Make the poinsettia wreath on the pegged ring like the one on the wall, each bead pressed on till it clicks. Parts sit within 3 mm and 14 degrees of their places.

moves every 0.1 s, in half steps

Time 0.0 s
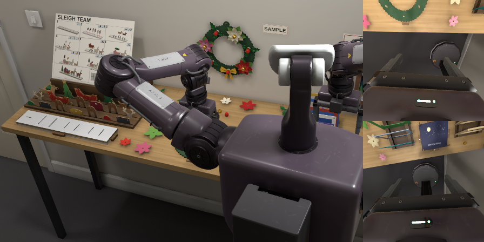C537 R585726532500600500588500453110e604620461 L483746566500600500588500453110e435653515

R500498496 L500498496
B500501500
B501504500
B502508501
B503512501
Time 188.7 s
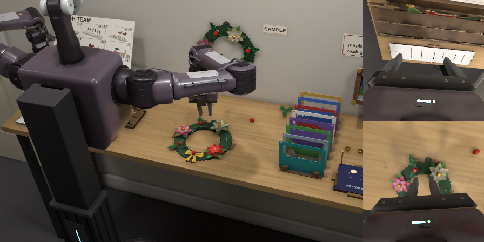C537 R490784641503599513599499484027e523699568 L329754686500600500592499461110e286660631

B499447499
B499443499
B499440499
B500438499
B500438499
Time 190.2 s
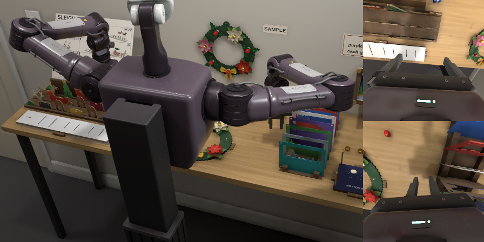C537 R553784613502599514599500483027e585699540 L393754659500600500592500460110e349660604

hold
hold
hold
hold
hold
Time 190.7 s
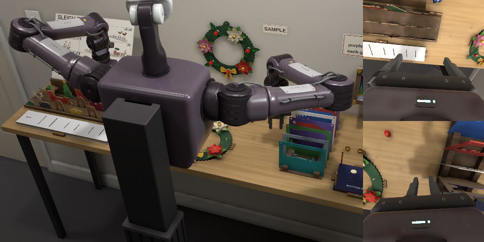C537 R553784613502599513599500483027e584699540 L393754659500600500592500460110e349660604

hold
R498480496
R499458492e502478498
R501434486e505452494
R504418480e503438486 Le504498504
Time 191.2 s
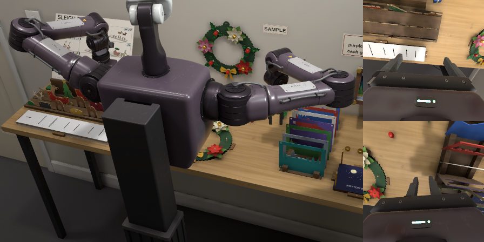C537 R553776611502599514599500483027e585694538 L393754659500600500592500460110e349660604

R517414465e503440466
R531426451500502500500e503446442
R550456434500504500500e504478418
R565486424502504500500e499514401
R574500419502504500500e492524395
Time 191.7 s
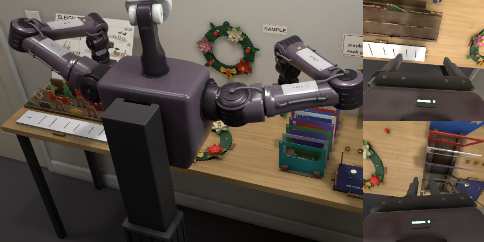C537 R563761597503599515598500481027e586685519 L392754659500600500592500460110e349660604

R574502419502504500500
R567500424502506498500
R561500429502506498500
R561502429502506498500e471514427 Le502498502
R567502424502506498500e467502427
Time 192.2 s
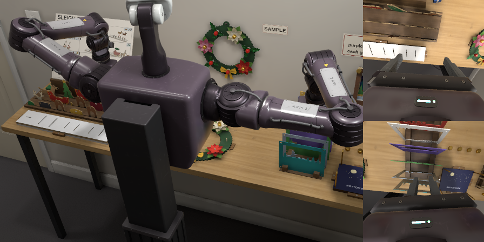C537 R582761577504598517597500476027e579692492 L393754659500600500592500460110e349660604

R572504418502506500500e462490432 Le502498502
R574504421502506498500e460482438
R574506421502508498500e463470450
R572508422502508498500e466460459
R572510420502508498500e469454469
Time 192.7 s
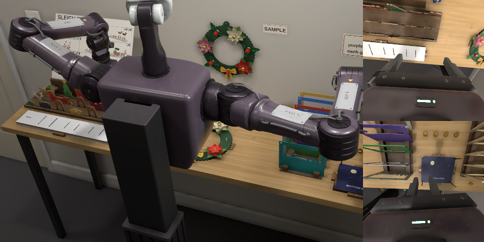C537 R602763555506598519595500470027e568686476 L393754658500600500592500460110e349660604

R574512423502506498500
R574514423504506498500
R571518424504508498500
R573522425502508498500
R573528427502506498500
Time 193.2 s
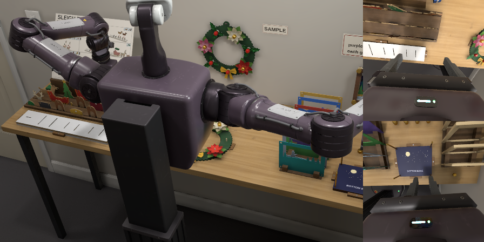C537 R623768534508597521593500464027e564680472 L393754658500600500592500460110e349660604

R571534430502504498500
R571540434500504498500
R568552440500504498500
R563564450502504498500
R552572465
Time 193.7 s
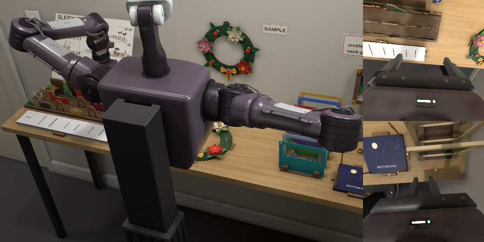C537 R642781517509597522592501460027e571683479 L393754658500600500592500460110e349660604

R538574483500502498500
R522564496
R508548505
R500526504
R498508502
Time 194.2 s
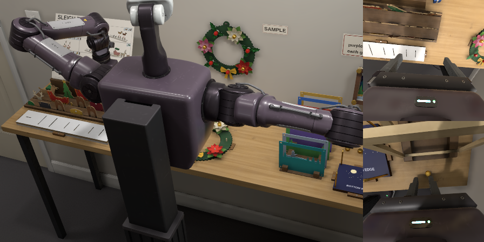C537 R649797516510597522592500460027e577689488 L393754659500600500592500460110e349660604

hold
hold
hold
hold
hold
R494498503
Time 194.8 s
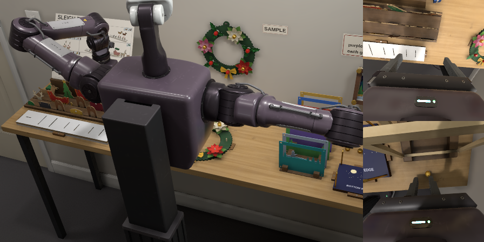C537 R649797516510597522591500460027e577689488 L393754658500600500592500460110e349660604

hold
hold
hold
R496486496
R497474494
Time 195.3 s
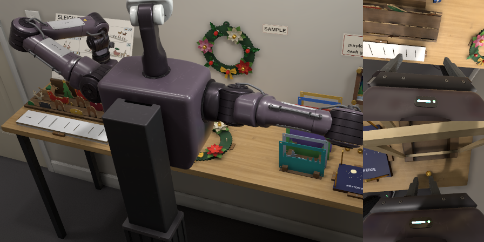C537 R648795516510597522591500459027e576689487 L393754658500600500592500460110e349660604

R503478494
R512490499
R518508504
R517522508
R510516505
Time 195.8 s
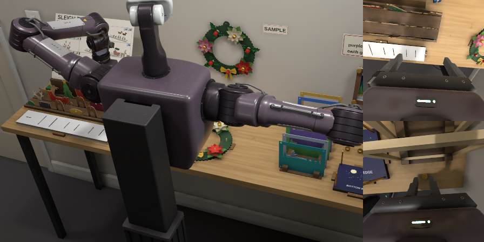C537 R652797516510597522592500460027e578690491 L393754659500600500592500460110e349660604

hold
hold
hold
hold
hold
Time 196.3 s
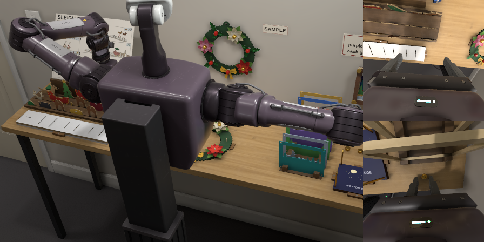C537 R652797516510597522591500460027e579691491 L393754658500600500592500460110e349660604

R500510502
R502520502
R504522504
R502518504
R500508502
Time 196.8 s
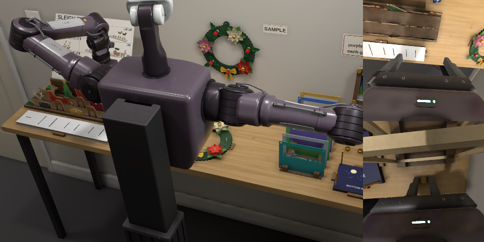C537 R653802517510597522591500460027e580693495 L393754658500600500592500460110e349660604

hold
R496498498
R496498498500500500473
hold
R498500500
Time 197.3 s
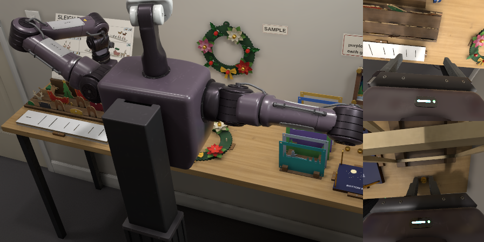C537 R653802517510597522591500460027e580693495 L393754658500600500592500460110e349660604

hold
hold
hold
hold
hold
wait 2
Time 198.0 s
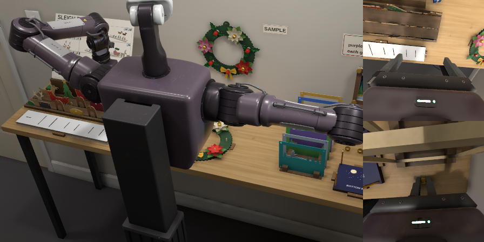C537 R653802517510597522591500460014e580693495 L393754658500600500592500460110e349660604

R496478496
R491460491
R470448495
R447448503e466476438
R422466515
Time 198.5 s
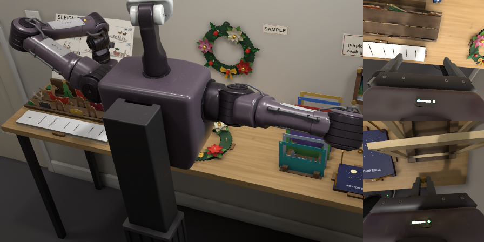C537 R645792517510597522591500459014e575688485 L393754658500600500592500460110e349660604

R405488529
R398496537
R396500538
R396500536
R398498537e469494469
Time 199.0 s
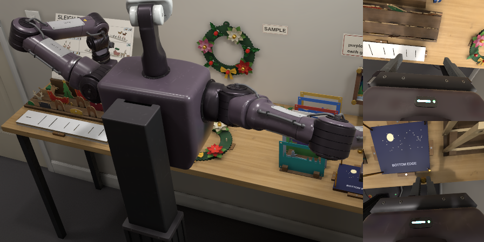C537 R618791527510597522591500459014e564682472 L393754659500600500592500460110e349660604

R398498539e472498473
R400500541
R402500541
R402500541
R402500543e496504498
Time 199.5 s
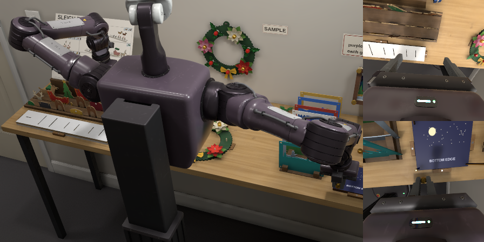C537 R590791539510597522591500459014e558681467 L393754659500600500592500460110e349659604

R401498545e504508502
R403498545e515508511
R405498547500498500500e528510523
R405500549500492500500e537518532
R407500551500484500500
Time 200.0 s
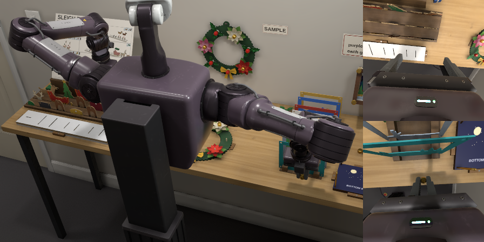C537 R564791552510597522593499463014e563684471 L393754659500600500592500460110e349660604

R409500552500476502500
R409500552500470502500
R410500556502464500500
R410500556502460500500
R410500558500460500500
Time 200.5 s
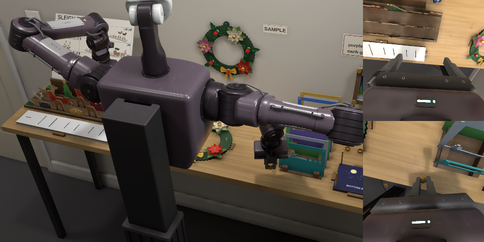C537 R539791568501597524600500495014e579692492 L393754659500600500592500460110e349660604

R412500558500458500500
R414498562500458500500e530538649
R414498562500458500500e513530658
R414498562500458500500
R414500562500460500500
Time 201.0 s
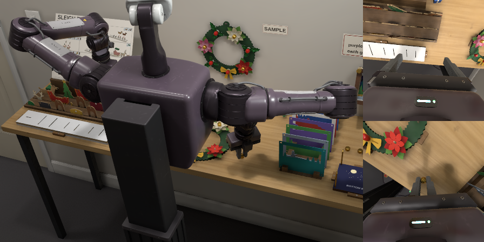C537 R515791586492597523594500534014e585701533 L393754659500600500592500460110e349660604

R414500562500462500500
R416498562500466502500e454514622
R422498557500474502500e450508606
R433500550502480500500e454508584
R455504534502486500500
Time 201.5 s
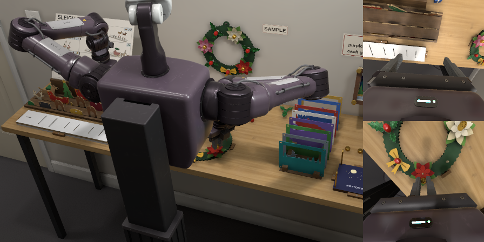C537 R495792602487597520582500557014e574706564 L392754659500600500592500460110e349660604

R474508520
R489506507500498502500
R498502500
hold
hold
hold
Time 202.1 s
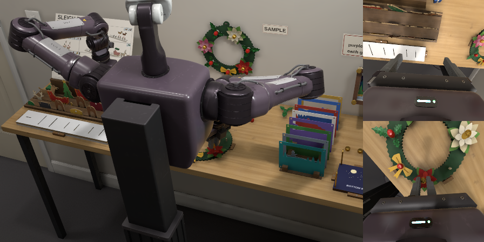C537 R492793603486597519581500559014e571707568 L393754659500600500592500460110e349660604

hold
R502500496
hold
hold
R502498496
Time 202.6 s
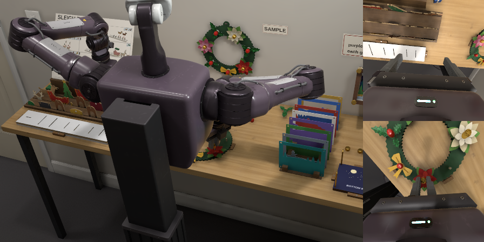C537 R493793603486597519581500559014e571707568 L393754659500600500592500460110e349660604

hold
hold
R504500496
R508500497
R506502497
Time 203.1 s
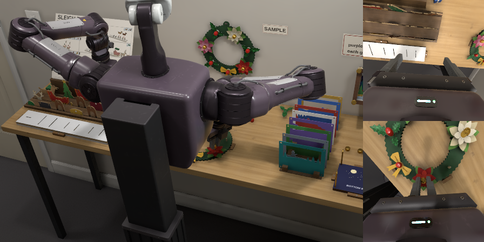C537 R494793603486597519581500559014e572707567 L393754659500600500592500460110e349660604

R502504496
R500506496
R500508498
R502508498
R502508498
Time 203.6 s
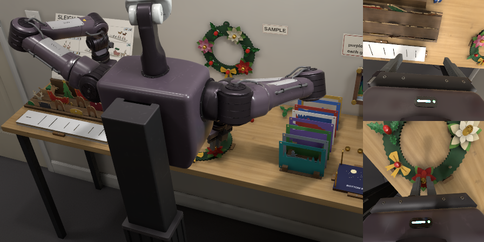C537 R494795603486597519581500559014e572708566 L392754659500600500592500460110e349660604

R500508498
R500510496
R500510496
R500512496
hold
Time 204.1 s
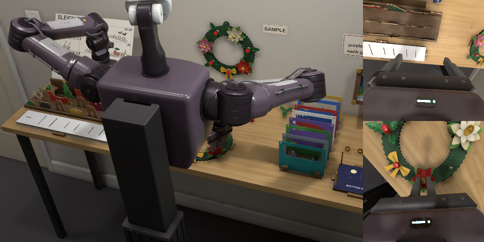C537 R494796603486597520581500558014e572709566 L393754658500600500592500460110e349660604

hold
R500506496500500500513
R500502496
R500500496
hold
hold
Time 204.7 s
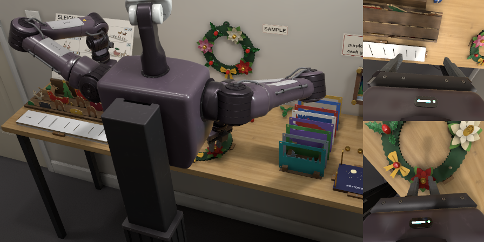C537 R494796603486597520581500558027e572709566 L393754659500600500592500460110e349660604

hold
hold
hold
R503490494
R507480493498500500540
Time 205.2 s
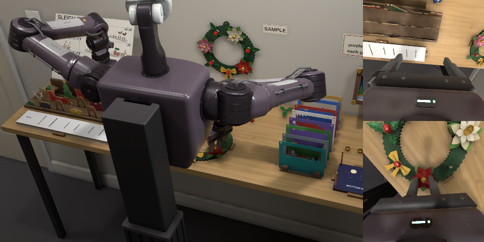C537 R494795602486597520581500559027e572708566 L393754659500600500592500460110e349660604

R518476504498496498540
R531482517496492498540
R547490533494488495540
R562496544495486493540e506476497
R572498549493484493540e504474500
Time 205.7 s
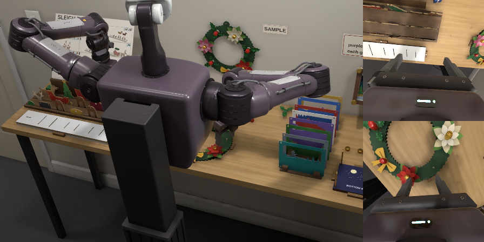C537 R506792611488598514575500566068e574703564 L393754659500600500592500460110e349660604

R575500551491482493540e502478504
R577500554493480491535e495482512
R577498556493480491500e490480519
R579498556493480491500
R579498556493480489500
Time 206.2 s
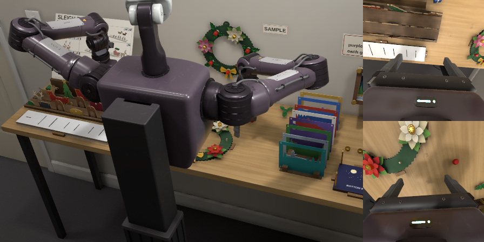C537 R528792626494600504561500579110e573697567 L393754659500600500592500460110e349660604

R577498554493482489500
R577498554495482489500
R577498554495480489500
R577498554495480489500
R577498554495482487500
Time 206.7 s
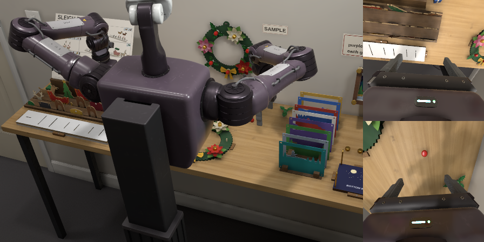C537 R549792642504600498545501589110e566695576 L393754659500600500592500460110e349660604

R577500552495482487500e447496551
R572506549497482490500e443504551
R564514542499484490500
R551526531499488492500
R537530518501492494500
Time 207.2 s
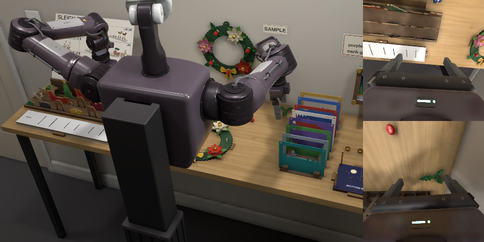C537 R566796654512599495532501595110e552697588 L393754659500600500592500460110e349660603

R519520508
hold
R501498494500500500500
R501498494
hold
